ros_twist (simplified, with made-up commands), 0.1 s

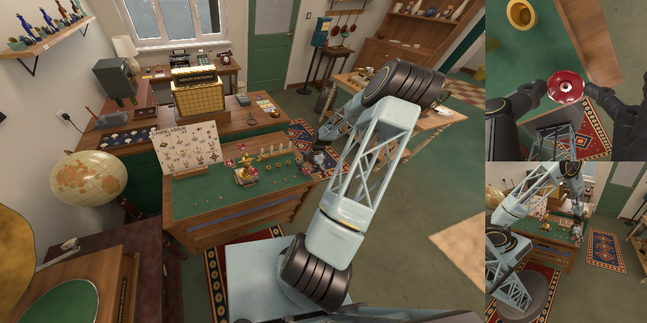R 612 -319 65, 0 0 -100, -34 -94 0, 52, tips 0 -39 176, 30 113 166, 0 36 178, -30 112 167. Base. Head -8 49. Camera 18 192 909, 65 -9 -75, -14 -99 0

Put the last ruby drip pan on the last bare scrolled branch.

twist: {linear: {x: 0.001, y: -0.001, z: 0.057}, angular: {x: 0.00, y: 0.00, z: 0.00}}
gripper: {position: 0.037}
thumb: {thumb_x: 0.000, thumb_y: 0.000, thumb_z: 0.000}
index: {index_x: 0.000, index_y: -0.017, index_z: 0.014}
middle: {middle_x: 0.000, middle_y: 0.000, middle_z: 0.000}
ring: {ring_x: 0.000, ring_y: -0.028, ring_z: 0.019}
cmd_vel: {linear: {x: 0.000, y: 0.000}, angular: {z: 0.00}}
head: {pan: 0.00, tilt: 0.00}
